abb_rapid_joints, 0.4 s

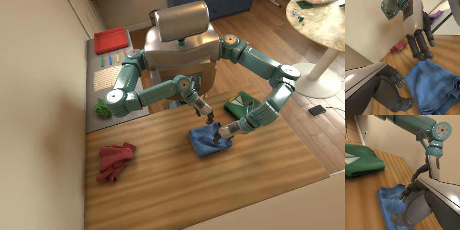R joints 111 17 -86 123 63 -74 68, 428 64 112, -1 3 -100, 72 69 1, 38, tips 15 20 125, 21 73 125, 4 74 125. L joints 97 44 -70 94 107 -71 -34, 553 131 108, -2 -5 -100, -14 99 -5, 38, tips 15 -20 125, 22 -73 125, 4 -74 125. Torso joints 151. Base. Camera 859 -45 818, -55 -5 -83, 8 99 -12
T_ROB_R: MoveAbsJ [111.1,16.7,-86.2,123.0,62.7,-74.0,67.8], vmax, fine, tool0;
T_ROB_R: g_MoveTo 38.2;
T_ROB_R: Set_thumb [15.0,20.3,124.5];
T_ROB_R: Set_index [20.9,73.3,125.2];
T_ROB_R: Set_middle [4.1,73.6,125.4];
T_ROB_L: MoveAbsJ [96.6,43.9,-70.0,94.2,106.9,-71.0,-34.3], vmax, fine, tool0;
T_ROB_L: g_MoveTo 38.2;
T_ROB_L: Set_thumb [15.2,-20.2,124.6];
T_ROB_L: Set_index [21.6,-73.1,125.3];
T_ROB_L: Set_middle [4.1,-73.6,125.4];
Set_torso [150.7];
Set_base [0.0,0.0,0.0];

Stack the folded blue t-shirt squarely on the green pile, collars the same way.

T_ROB_R: MoveAbsJ [111.7,15.5,-86.3,126.2,59.8,-85.2,86.1], vmax, fine, tool0;
T_ROB_R: g_MoveTo 38.4;
T_ROB_R: Set_thumb [15.1,20.0,124.5];
T_ROB_R: Set_index [20.9,73.4,125.1];
T_ROB_R: Set_middle [4.1,73.7,125.4];
T_ROB_L: MoveAbsJ [97.4,40.6,-70.6,91.9,106.5,-72.1,-33.5], vmax, fine, tool0;
T_ROB_L: g_MoveTo 38.1;
T_ROB_L: Set_thumb [15.4,-20.4,124.6];
T_ROB_L: Set_index [21.6,-73.1,125.2];
T_ROB_L: Set_middle [4.2,-74.0,125.4];
Set_base [-0.3,0.0,0.0];
